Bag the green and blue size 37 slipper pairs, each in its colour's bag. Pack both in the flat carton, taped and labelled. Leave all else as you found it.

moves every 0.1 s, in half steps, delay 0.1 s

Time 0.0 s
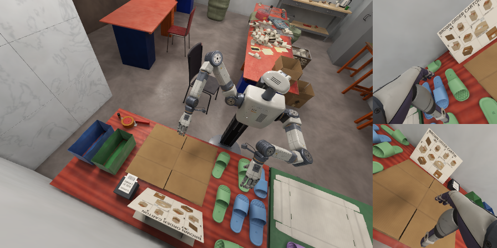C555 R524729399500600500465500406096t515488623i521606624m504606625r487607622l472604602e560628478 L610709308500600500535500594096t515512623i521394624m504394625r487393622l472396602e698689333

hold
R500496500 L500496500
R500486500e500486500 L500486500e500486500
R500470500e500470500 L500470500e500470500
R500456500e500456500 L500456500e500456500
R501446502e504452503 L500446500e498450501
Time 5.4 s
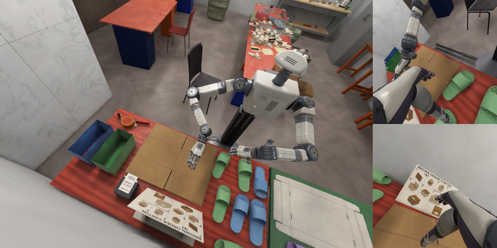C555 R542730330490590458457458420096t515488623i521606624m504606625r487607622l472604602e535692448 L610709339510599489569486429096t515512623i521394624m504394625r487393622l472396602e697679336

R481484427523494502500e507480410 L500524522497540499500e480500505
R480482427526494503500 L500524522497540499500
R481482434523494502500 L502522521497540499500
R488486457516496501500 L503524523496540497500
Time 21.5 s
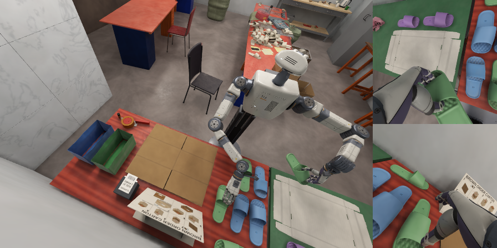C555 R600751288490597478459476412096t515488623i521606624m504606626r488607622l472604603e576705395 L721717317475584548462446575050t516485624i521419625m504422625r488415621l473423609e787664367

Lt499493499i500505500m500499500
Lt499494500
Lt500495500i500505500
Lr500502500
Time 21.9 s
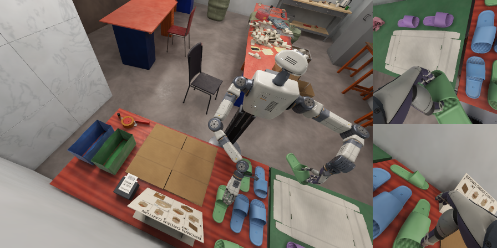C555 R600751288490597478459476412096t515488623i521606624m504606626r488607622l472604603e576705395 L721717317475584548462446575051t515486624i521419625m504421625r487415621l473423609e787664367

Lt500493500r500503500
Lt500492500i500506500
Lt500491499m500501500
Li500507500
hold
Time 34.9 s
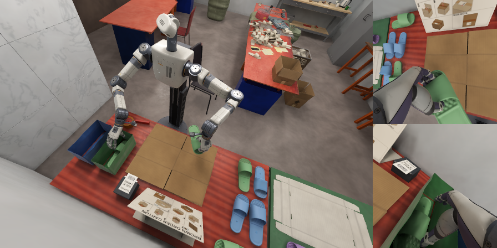C555 R401743373495599487465486407096t515487623i521604625m504606625r487607622l472604602e382699481 L550717359482584552473445579051t515486624i521419626m504421625r487416622l473423609e599663423

R484396530 L587500432
R472408543500502500500 L587500432
R444438545498510501500 L585498433
R418464536495518503500 L581498438
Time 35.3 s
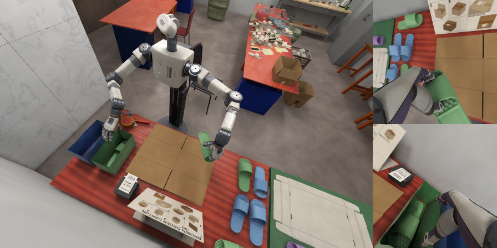C555 R397724379494599486464485408096t515487623i521604625m504606625r487607622l472604602e374693485 L567717346482584552473445579050t515485624i521419626m504421625r487416622l473423609e595665418

R400494523493524504500e469492540 L553500458
R394508510491526504500
R392516507491528504500
R399518508491526504500 Lt500494500i499506499r501503500
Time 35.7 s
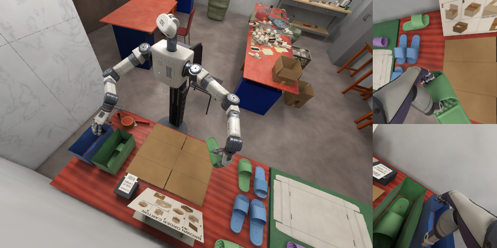C555 R377722383489598483450480416096t515487623i521604625m504606625r487607622l472604602e369693492 L576717339482584552473445579050t515485624i521419626m504421625r487416622l473423609e592665415

R433512504495518503500
R471504501 L500500500
Li500505500
hold
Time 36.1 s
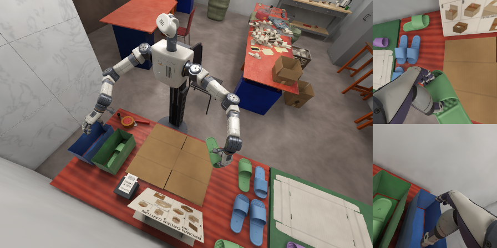C555 R365724384486597481442476422096t515487623i521604625m504606625r487607622l472604602e369694494 L576717339483584551473446580051t515486624i521420625m504421625r488416622l473423609e592665415

hold
Lt501492500 B500498497
B500494489
Li500506500 B502486476
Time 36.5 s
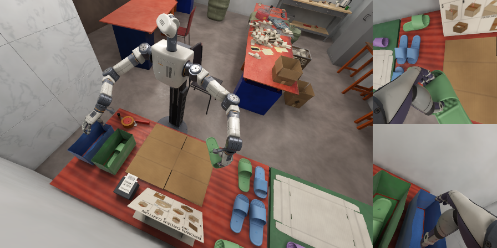C555 R365724385486597481442476422096t515487623i521604625m504606625r487607622l472604602e368694495 L575717339483584551473446580051t515486624i521419625m504421625r488416622l473423609e590665415

R496502502 Lt500492499 B504479462
R492504502500500500500 B505471450
B506465440
B509460432
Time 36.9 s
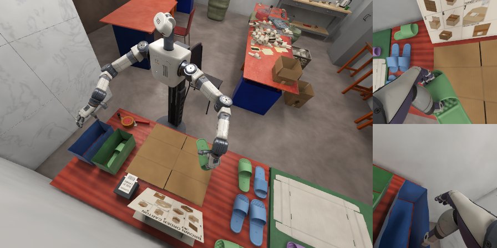C555 R342724403483597483433476429096t515487623i521604625m504606625r487607622l472604602e355694516 L545717334488584553483445582050t516485624i521419625m504421625r488416622l473423609e565665407

B513457426
B516455421
B518454418
B521456418
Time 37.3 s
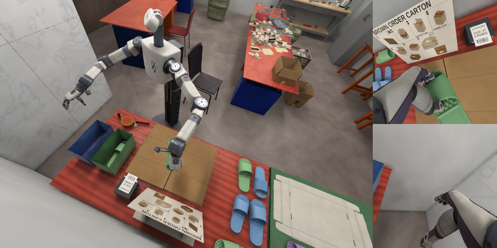C555 R297724449480597487418476448096t515487623i521604625m504606625r487607622l472604602e339694551 L477717332502584554503445584050t516485624i521419625m504421625r488416622l473423609e520665398

B523459422
L503498501500498500500 B523462426
Lt499494500 B522468434
B521474442
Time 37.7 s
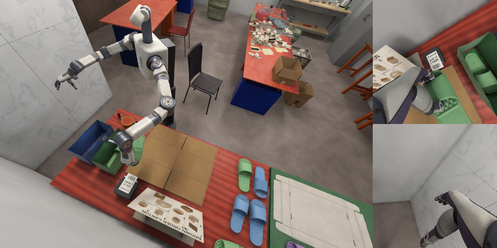C555 R268724489478597491410476464096t515487623i521604625m504606625r487607622l472604602e329694584 L424717340512584553518445582050t516485624i521419625m504421625r488416622l473423609e473665396

B518479452
B514485464
Lt500492499 B509491477
hold
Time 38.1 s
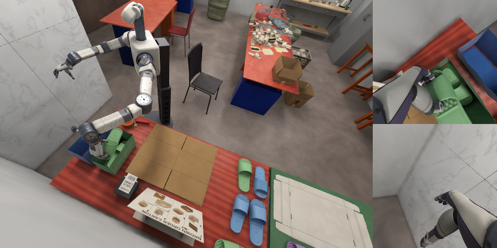C555 R254724516477597494406476476096t515487623i521604625m504606625r487607622l472604602e326694600 L389717349519584551528446579051t515486624i521419625m504421625r488416622l473423609e449665397

L507502496
hold
hold
hold
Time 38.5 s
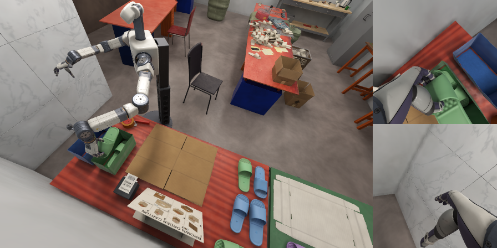C555 R254723517477597494406476476096t515487623i521604625m504606625r487607622l472604602e326694600 L388717349519584551529446579050t515485624i521419625m504421625r488416622l473423609e449665397

L495498503
hold
hold
hold
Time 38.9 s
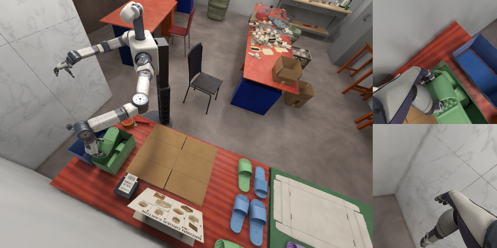C555 R254724517477597494406476477096t515487623i521604625m504606625r487607622l472604602e326694600 L387717349519584551529446579050t515485624i521419625m504421625r488416622l473423609e448665397

L502544495500502500500
L502586490500504500500t500494500i500505500
L502614490502504499500r499502499
L504616489
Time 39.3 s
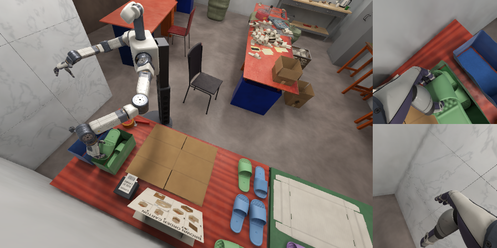C555 R254724517477597494406476477096t515487623i521604625m504606625r487607622l472604602e326694600 L388730347520584551531445578051t515486624i521419626m504421625r488416622l473423609e446669398

L502618495t500493499
L502612499t500492499i500506499r500503500
L501596502
L500580500t500491499r500501501
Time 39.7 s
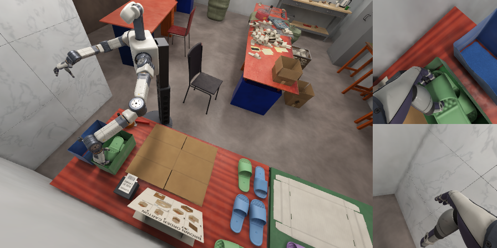C555 R254724517477597494406476477096t515487623i521604625m504606625r487607622l472604602e326694600 L388750347520583551531445577050t515485624i521419625m504421625r487416621l473423609e441678399

L500566500
L500552500
L500530500t500494500i500505500r500501500
hold
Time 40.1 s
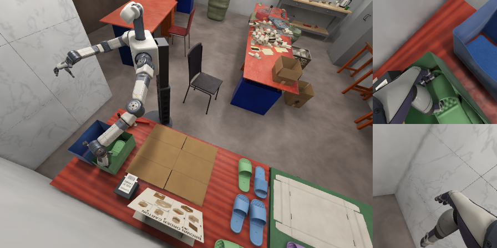C555 R254724517477597494406476477096t515487623i521604625m504606625r487607622l472604602e326694600 L388763347520583551531445578049t515484624i521419625m504421625r487415622l473423609e437683401

Lt500502502i500498502m500493502r500495500l499493500
Lt500516502i500485502m500483502r500487501l499481497
Lt500524500i500481500m500477501r501484500l500478495
Lt500524497i500481497m500479499r501487499l501484494
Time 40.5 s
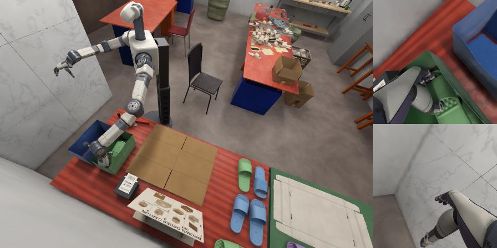C555 R254724517477597494406476477096t515487623i521604625m504606625r487607622l472604602e326694600 L388763347520584551531445578069t515493626i521408628m504410627r487406623l472410609e437683401

Lt500514497r500490499l500490495
hold
hold
hold
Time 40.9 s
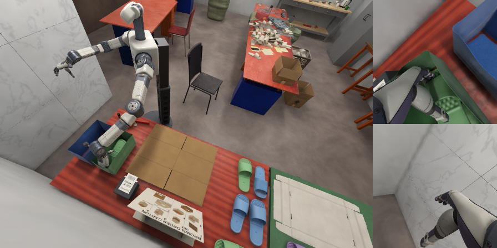C555 R254724517477597494406476477096t515487623i521604625m504606625r487607622l472604602e326694600 L388763347520584551531445578096t515512623i521394624m504394626r487394622l472398604e437683401

hold
L499496498
L496474493
L496448487
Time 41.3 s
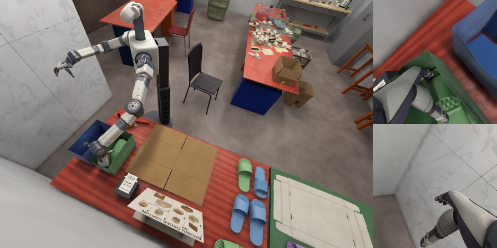C555 R254724517477597494406476477096t515487623i521604625m504606625r487607622l472604602e326694600 L388762347520584551531445578096t515512623i521394624m504394626r487393622l472397603e437682401

L497422490e516462488
L501406497e531454487
L504392509e547448488
L508386521
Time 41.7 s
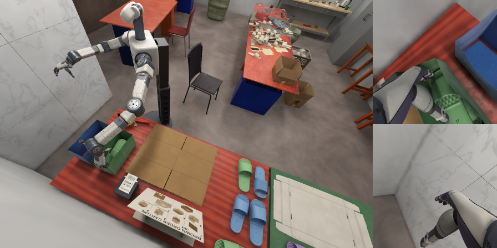C555 R254724517477597494406476477096t515487623i521604625m504606625r487607622l472604602e326694600 L388747345520584551531445578096t515512623i521394624m504394626r487393622l472397603e442674399

L515390539
L519398556
L517410574501502502500
L508428588501504502500
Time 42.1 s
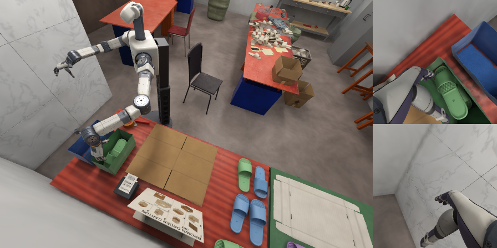C555 R254724517477597494406476477096t515487623i521604625m504606625r487607622l472604602e326694600 L390725354520584550531446578096t515512623i521394624m504393626r487393622l472397603e457665398

L484458599499510503500
L459486605497514504500
L442506607496518504500
L437510607496518506500
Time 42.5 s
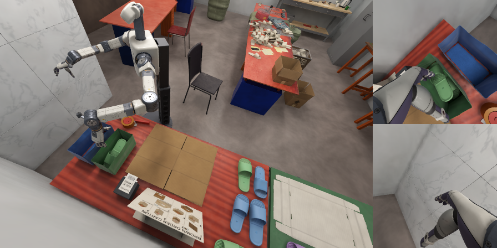C555 R254724517477597494406476477096t515487623i521604625m504606625r487607622l472604602e326694600 L385718376522586546539449577096t515512623i521394624m504393626r487393622l472397603e463662399

L437512607496518506500
L439510606496518506500
L439510606496518504500e459516494
L439510606494518505500
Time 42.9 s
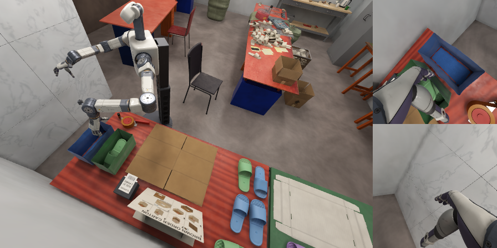C555 R254724517477597494406476477096t515487623i521604625m504606625r487607622l472604602e326694600 L374720394524588541549453573096t515512623i521394624m504393626r487393622l472397603e457665398

L436510605494518505500
L437510607496518506500
L439510606496518506500
L441510605495518507500
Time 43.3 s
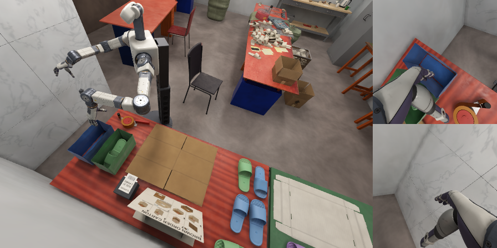C555 R254724517477597494406476477096t515487623i521604625m504606625r487607622l472604602e326694600 L362722414525590534559457568096t515512623i521394624m504393626r487393622l472397603e445670398

L439510606494518505500
L439510606494516505500
L439510606494516505500e405526520
L439510606495518507500
